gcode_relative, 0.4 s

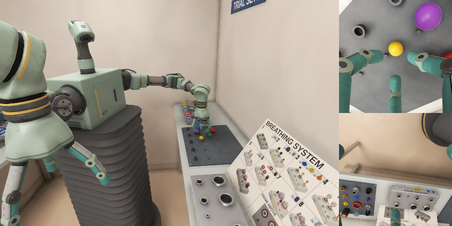R 330 -463 336, 0 0 -100, 0 100 0, 142, tips 0 -82 147, 71 41 147, -71 41 147. L 483 305 69, 0 0 -100, -20 98 0, 39, tips 0 28 146, 24 -14 147, -24 -14 146. Base. Camera 617 -632 583, -31 87 -39, 95 31 -5

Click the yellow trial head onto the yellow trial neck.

T2 G91 G1 X0.4 Y0.7 Z-38.9 A0.0 B0.0 C0.0 S39.0
